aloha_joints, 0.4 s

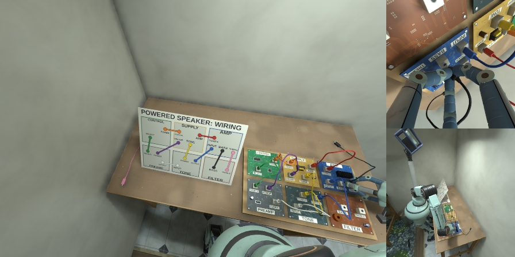R joints 65 53 97 52 56 -144, 327 -374 71, 47 42 -77, 63 46 63, 4, tips 0 -6 144, 11 5 145, -12 5 146. Torso joints 316. Base. Camera 37 224 754, 53 11 -84, 20 -98 0
[1.133, 0.919, 1.687, 0.915, 0.985, -2.508, 0.03, 0.000, -0.006, 0.144, 0.011, 0.005, 0.145, -0.012, 0.005, 0.146, 0.316, 0.000, 0.000, 0.000]

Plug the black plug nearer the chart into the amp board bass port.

[1.132, 0.937, 1.680, 0.921, 0.977, -2.518, 0.02, 0.000, -0.004, 0.144, -0.012, 0.000, 0.132, 0.012, 0.002, 0.132, 0.316, 0.000, 0.000, 0.000]
